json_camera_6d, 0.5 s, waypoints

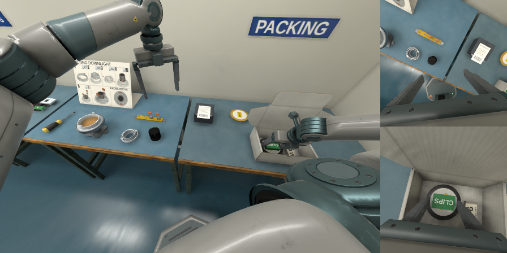R 435 99 684, 6 35 93, 99 10 -10, 86. L -121 -151 554, 0 68 74, 90 -32 29, 128. Base. Camera 1410, 0 -67 -74
{"right": {"position": [0.435, 0.099, 0.684], "rotation": [0.126, -0.931, 0.342, 0.991, 0.099, -0.096], "gripper": 0.086}, "left": {"position": [-0.121, -0.151, 0.554], "rotation": [-0.431, -0.664, 0.610, 0.902, -0.318, 0.291], "gripper": 0.128}, "base": [0.000, 0.000, 0.000]}

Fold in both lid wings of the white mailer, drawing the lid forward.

{"right": {"position": [0.435, 0.041, 0.620], "rotation": [0.126, -0.931, 0.342, 0.990, 0.099, -0.096], "gripper": 0.086}, "left": {"position": [-0.122, -0.151, 0.554], "rotation": [-0.431, -0.664, 0.611, 0.902, -0.319, 0.290], "gripper": 0.128}, "base": [0.000, 0.000, 0.000]}
